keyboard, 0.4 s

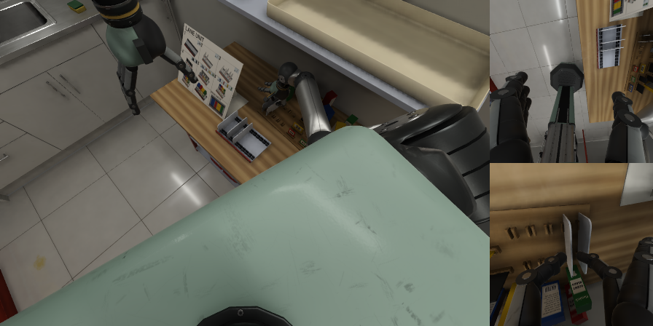R 157 726 668, -4 96 29, -66 -24 71, 13, tips 0 -16 145, 23 101 131, 0 15 147, -23 99 132. L -190 317 327, 0 100 0, 86 0 52, 126, tips 0 76 145, 23 -74 147, 0 -74 147, -23 -74 147. Base. Head -31 66. Camera 820, 0 91 40, 100 0 0

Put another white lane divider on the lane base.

R> d14 f3 w14 x1
